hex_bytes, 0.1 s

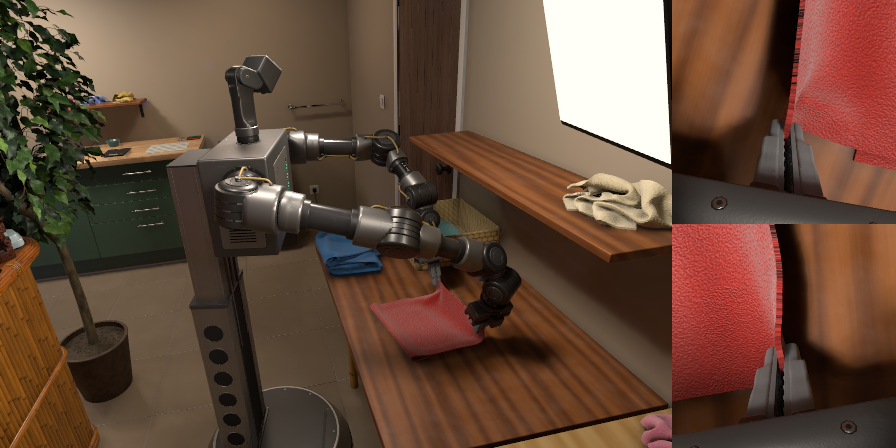R 354 779 1011, -8 91 40, 95 -4 30, 3. L 282 761 1242, 13 95 -27, -96 5 -29, 3. Base. Camera 822, -2 40 92, 100 6 0

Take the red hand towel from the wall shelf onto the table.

7EB8308337EB8007F2FFF7EE7CE83381880A80BFA6800800800
